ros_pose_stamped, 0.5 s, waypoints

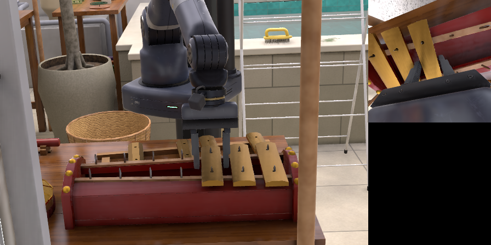R 572 400 96, 16 8 -98, 45 -89 0, 48. Base. Camera 1581 895 585, -83 -45 -34, -47 88 -5
pose: {position: {x: 0.5722, y: 0.4003, z: 0.0962}, orientation: {x: -0.969, y: -0.229, z: -0.085, w: 0.019}}
gripper: {position: 0.0484}
base: {forward: 0.0000, left: 0.0000, turn_left: 0.000}

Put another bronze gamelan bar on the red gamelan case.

pose: {position: {x: 0.5702, y: 0.3987, z: 0.1095}, orientation: {x: -0.970, y: -0.229, z: -0.084, w: 0.018}}
base: {forward: 0.0006, left: 0.0005, turn_left: 0.000}
